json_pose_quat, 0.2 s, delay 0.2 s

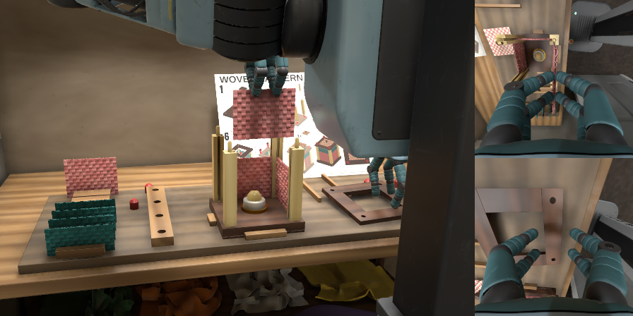R 350 -114 69, 2 0 -100, -98 -19 -2, 46, tips 19 -31 131, 19 31 131, -19 31 131, -19 -31 131. L 320 162 292, 0 0 -100, -100 -7 0, 0, tips 18 9 129, 19 -6 128, -19 -7 128, -19 8 128. Base. Camera -502 333 414, 95 -14 -28, -15 -99 0
{"right": {"position": [0.350, -0.114, 0.069], "rotation": [0.008, -0.770, 0.638, -0.008], "gripper": 0.046, "thumb": [0.019, -0.031, 0.131], "index": [0.019, 0.031, 0.131], "middle": [-0.019, 0.031, 0.131], "ring": [-0.019, -0.031, 0.131]}, "left": {"position": [0.320, 0.162, 0.292], "rotation": [0.001, 0.730, -0.683, 0.001], "gripper": 0.000, "thumb": [0.018, 0.009, 0.129], "index": [0.019, -0.006, 0.128], "middle": [-0.019, -0.007, 0.128], "ring": [-0.019, 0.008, 0.128]}, "base": [0.000, 0.000, 0.000]}

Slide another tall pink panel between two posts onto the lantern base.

{"left": {"position": [0.319, 0.163, 0.285], "rotation": [0.001, 0.732, -0.681, 0.001], "thumb": [0.018, 0.000, 0.125], "index": [0.019, 0.006, 0.122], "middle": [-0.019, 0.008, 0.121], "ring": [-0.019, -0.008, 0.120]}}
